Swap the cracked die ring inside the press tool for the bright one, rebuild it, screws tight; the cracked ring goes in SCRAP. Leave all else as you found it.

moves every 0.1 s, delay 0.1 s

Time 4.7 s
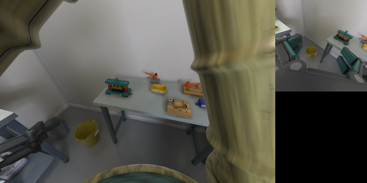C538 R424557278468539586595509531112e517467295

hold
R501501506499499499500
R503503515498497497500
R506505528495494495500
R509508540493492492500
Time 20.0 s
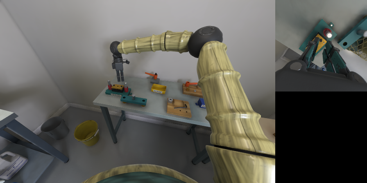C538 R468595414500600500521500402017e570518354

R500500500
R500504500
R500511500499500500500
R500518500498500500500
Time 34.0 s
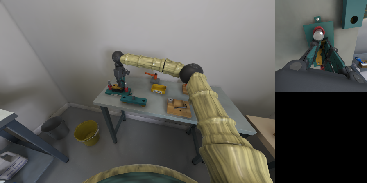C538 R468610414499600497437497422014e577560366

R500499500500534499500
R499499500500546499500
R500499499499549499500
R500499499500550499500e501495499
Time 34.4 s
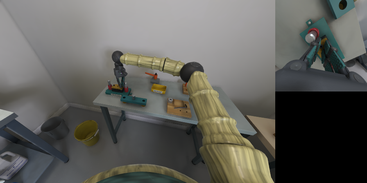C538 R468610414499600497402499480014e577557366

R500500500500551498500
R500500500500550498500
R499499499500550499500
R499500499500550499500
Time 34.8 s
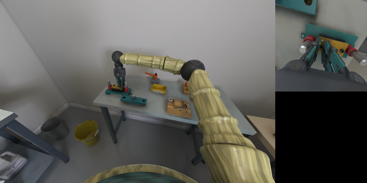C538 R468610414500600498416501554014e577553366

R500500500500550499500e500495499
R500500500500550499500
R500499500500550499500
R500499500500550499500
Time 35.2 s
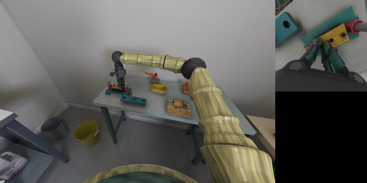C538 R468610414500600498476502597014e576550365

R500500499501550499500
R500499499501550499500
R499499500500550500500e500493498
R499500500500551500500
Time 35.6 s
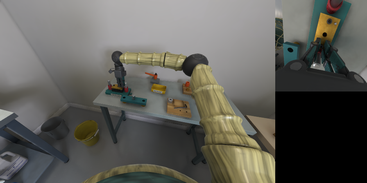C538 R468610414500600499542501591014e576546364

R500500500500551499500
R500499499500550499500
R500499499500550499500
R500500500500550500500e498491498
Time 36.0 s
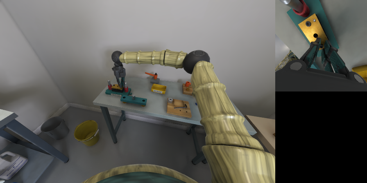C538 R468610414500600499593500536014e575540363

R500500500501550500500
R500500500501550499500
R500499499500550499500
R499499500500550500500
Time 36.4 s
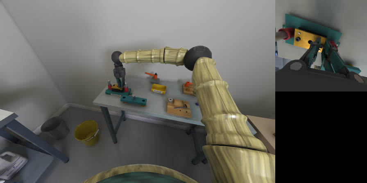C538 R468610414500600499588499452014e574535361

R500500500500551500500e497489496
R500500500501552500500
R499500499501542500500
R499499500500521500500
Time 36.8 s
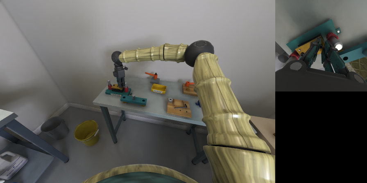C538 R467610414500600500543500410014e572530359

R500500500500505500494
hold
R501500499500500500500
hold
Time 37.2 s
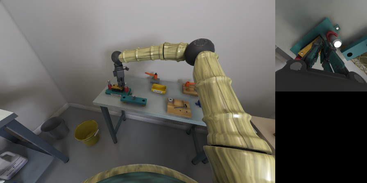C538 R468610414500600500538500408007e572529359

R500500499500490500500
R500499499500469500500
R500499499499452499500
R500499499499447499500
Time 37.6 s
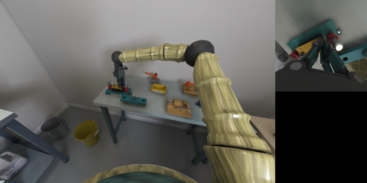C538 R468610414500600500572500431007e573532360

R500499499500447500500e506518506
R500499499500448501500
R500499499500449500500
R500499499500450500500
